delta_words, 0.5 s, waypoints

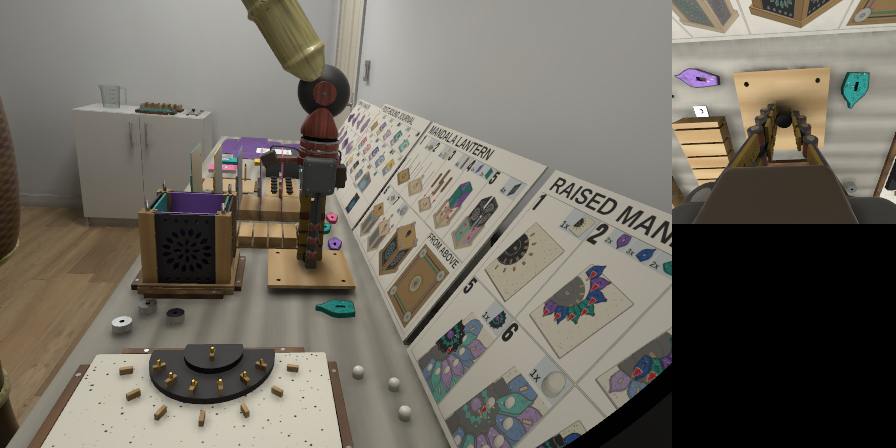R -17 316 708, -1 100 0, 13 0 -99, 23. Base. Camera 359, 3 34 94, 100 -9 0

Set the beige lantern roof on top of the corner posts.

R left 13 up 161 near 2 close 9 B500500500
